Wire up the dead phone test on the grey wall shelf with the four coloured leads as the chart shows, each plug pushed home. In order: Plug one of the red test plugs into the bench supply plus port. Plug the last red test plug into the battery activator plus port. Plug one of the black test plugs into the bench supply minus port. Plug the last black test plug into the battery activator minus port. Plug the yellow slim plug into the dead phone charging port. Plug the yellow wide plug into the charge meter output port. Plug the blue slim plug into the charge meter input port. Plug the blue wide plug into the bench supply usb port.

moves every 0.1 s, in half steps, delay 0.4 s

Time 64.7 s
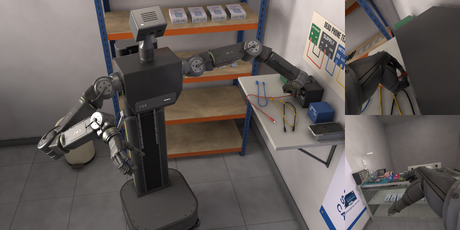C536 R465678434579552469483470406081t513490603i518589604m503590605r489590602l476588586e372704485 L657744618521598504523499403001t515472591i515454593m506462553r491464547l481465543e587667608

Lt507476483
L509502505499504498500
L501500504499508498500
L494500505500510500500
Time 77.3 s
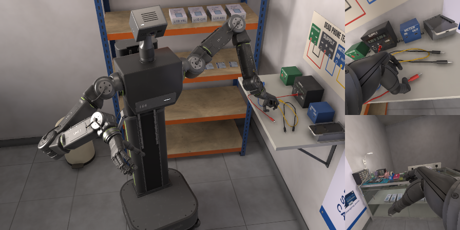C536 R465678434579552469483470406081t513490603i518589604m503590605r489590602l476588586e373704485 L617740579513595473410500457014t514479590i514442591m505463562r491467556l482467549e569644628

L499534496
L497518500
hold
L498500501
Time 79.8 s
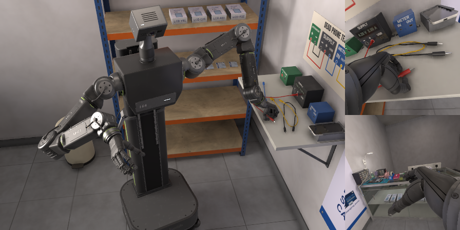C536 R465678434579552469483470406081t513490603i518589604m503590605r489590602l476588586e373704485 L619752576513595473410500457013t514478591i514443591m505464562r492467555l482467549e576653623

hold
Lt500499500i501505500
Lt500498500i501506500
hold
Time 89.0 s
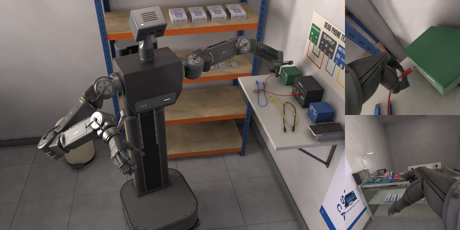C536 R465677434580552469483470406081t513490603i518589604m503590605r489590602l476588586e373704485 L649744674516599500495501400001t515472591i515454592m505462553r491464547l481465542e577669625

L492500496500490500500
L488500497498488501500
L485500497498488501500
L483498498499488498500t501488494i502511493
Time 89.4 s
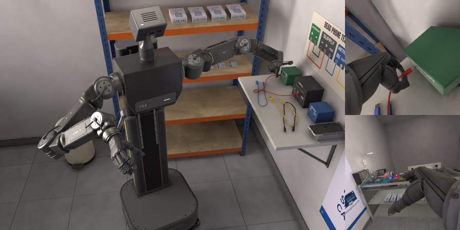C536 R465677434580552469483470406081t513490603i518589604m503590605r489590602l476588586e373704485 L649744674516599500495501400001t515472591i516454592m505462553r491464547l481465542e577669625

L483498498499488498500t501492496i501507495
L486498498499490498500
L489498499498492501500
hold
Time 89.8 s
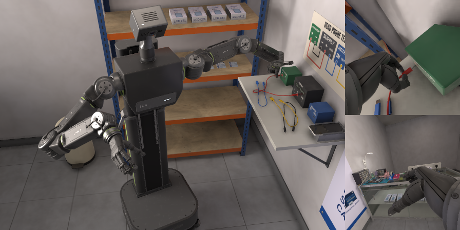C536 R465677434579552469483470406081t513490603i518589604m503590605r489590602l476588586e373704485 L648744673516599501501501400001t516471591i516454592m505462553r491464547l481465542e577668625

hold
hold
Lt500493496i501507496
Lt500494497i501506497
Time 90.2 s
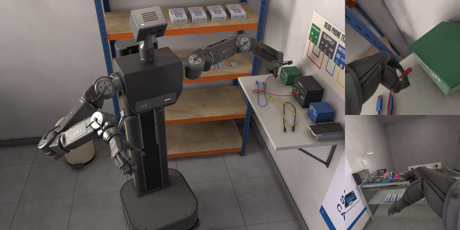C536 R465677434579552469483470406081t513490603i518589604m503590605r489590602l476588586e373704485 L646744673516599501507500400001t517472591i515454592m505462553r491464547l481465542e577667625

Lt500495497
Lt500495498i501505498r500500501l500500501
Lt500496498m500501501
Li501504498m500501502r500500502l501501502
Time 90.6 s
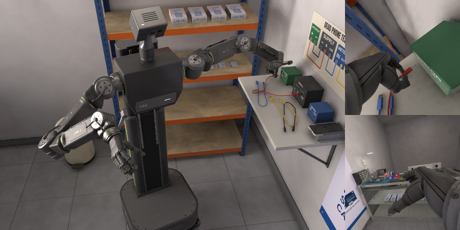C536 R465677434579552469483470406081t513490603i518589604m503590605r489590602l476588586e373704485 L645744673516599501508500400001t517472591i515454592m505462553r491464547l481465542e577667625

Lr500501502
Lm500500502
L498498501502502499500t500494497i501506497m500500501
L501498502500504497500t500493497m500500499r500499499l500500499
L501498502502506496500l500499499
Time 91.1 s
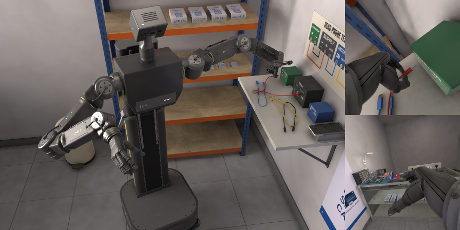C536 R465677434579552469483470406081t513490603i518589604m503590605r489590602l476588586e373704485 L645744673516599501508500400001t516472591i516454592m505463554r491464548l482465544e577667625

L501496502502506496500i501506496r500499498
L501496502502508496500m500499499
L502496503500508497500l500500499
L504498502500508497500
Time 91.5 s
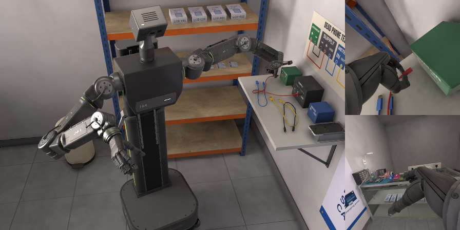C536 R465677434579552469483470406081t513490603i518589604m503590605r489590602l476588586e373704485 L646744673516599501507500400001t516472591i516454592m505463555r491465549l482466544e577666625

L503498500500508497500
L501498502502506496500
L501498502502506496500
hold
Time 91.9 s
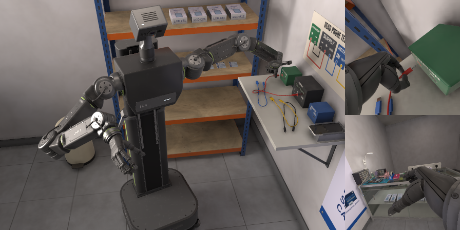C536 R465677434579552469483470406081t513490603i518589604m503590605r489590602l476588586e373704485 L647744673518598501502501400001t516472591i516454592m505462553r491464547l482465543e576665626

hold
L498498501500502500500
hold
hold
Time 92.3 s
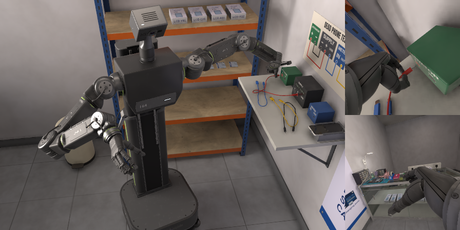C536 R465677434579552469483470406081t513490603i518589604m503590605r489590602l476588586e373704485 L647744674520598501498502400002t516472591i516454592m505462553r491464547l481465543e576665626

hold
L500498500499500496500
L500498500498500494500
L504498502
L508496501
L511498501
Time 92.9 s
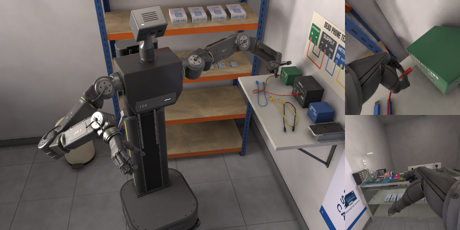C536 R465677434579552469483470406081t513490603i518589604m503590605r489590602l476588586e373704485 L648744674520598501497502400002t516472591i516454592m505462553r491464547l481465543e576665626

L511498501t499493497m500500499
hold
Li501507496
Lt501492496i502509495
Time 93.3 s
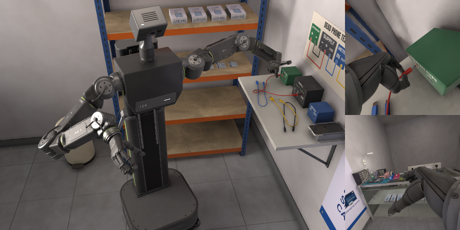C536 R465677434579552469483470406081t513490603i518589604m503590605r489590602l476588586e373704485 L649744674523597500497501400002t516472591i516454592m505462553r491464547l481465543e575665627

Lt501491495i502510494
Lt501489495i502511494
Lt501488494i501512492
Lt501487493i501513491
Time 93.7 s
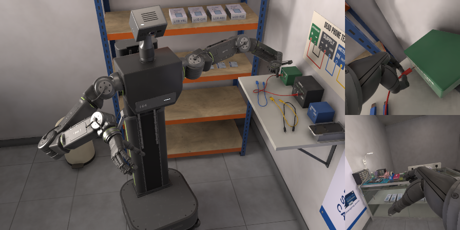C536 R465677434579552469483470406081t513490603i518589604m503590605r489590602l476588586e373704485 L650744674523597500497501400001t515472591i515454592m505462552r491464547l481465543e576667626

L500498497500498500500t503481488i504519485m500500501
L499500498t504476484i505522481
L502502499500496500500t504476483i505523480
L504502499500494500500i506523480
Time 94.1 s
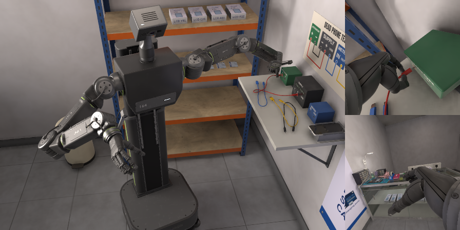C536 R465677434579552469483470406081t513490603i518589604m503590605r489590602l476588586e373704485 L650744674523597500497501400001t514471591i516454593m505462552r491464547l481465543e576667626

L509500498500492500500
L510500497502492499500
L512500498502492499500
L512502498500494500500
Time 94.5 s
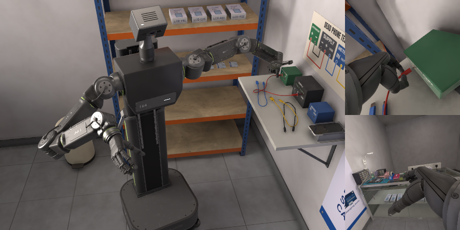C536 R465677434579552469483470406081t513490603i518589604m503590605r489590602l476588586e373704485 L650744674523597501499501400000t514471591i516454592m505462553r491464547l481465543e577668625

L510500497500494500500
hold
hold
hold
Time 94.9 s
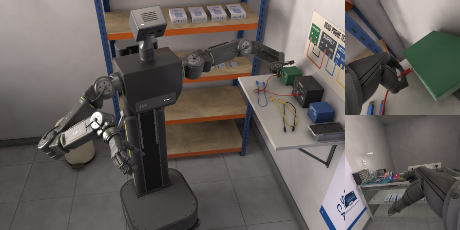C536 R465677434580552469483470406081t513490603i518589604m503590605r489590602l476588586e373704485 L651744674523597502504501400000t513470590i515454592m505462553r491464547l481465543e578671623

hold
hold
hold
L510500497500500500500t507477483m500500499e502514499
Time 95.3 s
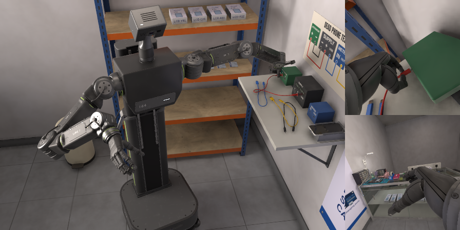C536 R464677434580552469483470406081t513490603i518589604m503590605r489590602l476588586e373704485 L652744674523597503507501400000t512470590i515454593m505462553r491464547l481465543e580673621

L513500497500496500500i506524479e499530498
L517500496e496542498
L516502498500496500500t506477482e498546497
L510506500500502500500e495526507
L502504499500506500500e486502521
L497502500500510500500
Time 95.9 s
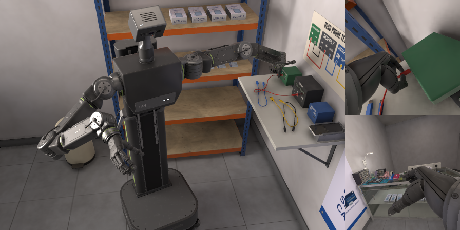C536 R464677434580552469483470406081t513490603i518589604m503590605r489590602l476588586e373704485 L652744674523597503508501400000t512470590i515454593m505462552r491464547l481465543e579675622

L497500500
L497500500500506500500
hold
hold
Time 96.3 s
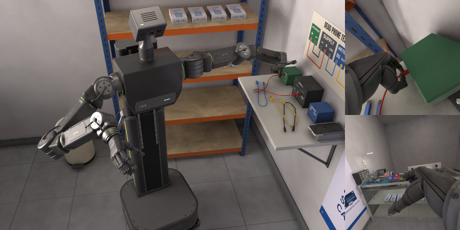C536 R464678434580552469483470406081t513490603i518589604m503590605r489590602l476588586e373704485 L653744674523597503507502400000t512470590i515454593m505462552r491464547l481465543e578679623

hold
hold
L500498500t502487493i503514491
Lt499500500i500501500
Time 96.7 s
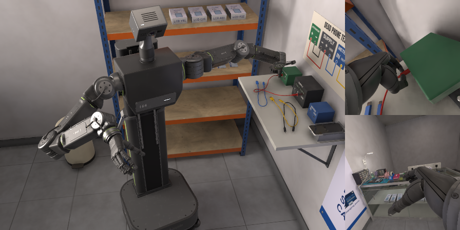C536 R465677434579552469483470406081t513490603i518589604m503590605r489590602l476588586e373704485 L653744674523597503504502400000t513470590i516454593m505462552r491464547l481465543e576677626

L498498501499500498500t500501500i500499500
L497496500t500501500i500498500
L490486500t501502499i500498499
L482472499499498498500t501502499i500498499
L463460499499494496500t501508500i499491499m500501504r500500501l500501503
L451454496500492490500t501507501m500501505r500502505
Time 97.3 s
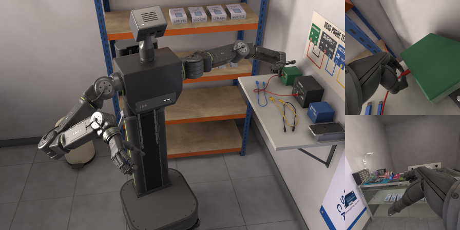C536 R465677434579552469483470406081t513490603i518589604m503590605r489590602l476588586e373704485 L653744674523597502504501400002t512472591i515453593m505462552r491464547l481465543e576677626

L451460496500492490500t501504500r500501504l501501505
L462470497498492491500m500500505
L478482497m500500505r500502503l500500502
L489492499r500502503l500500501
